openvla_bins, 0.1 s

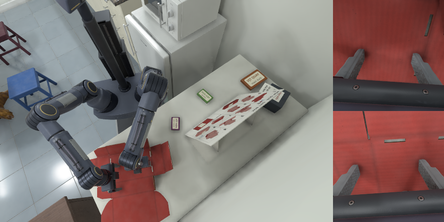R -247 340 855, 22 36 91, -20 -89 40, 100. L -133 288 874, 6 42 91, 98 -18 1, 80. Base. Camera 920, -6 -41 -91

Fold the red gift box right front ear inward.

120 115 125 122 129 138 139 128 128 128 128 128 128 185 128 128 128
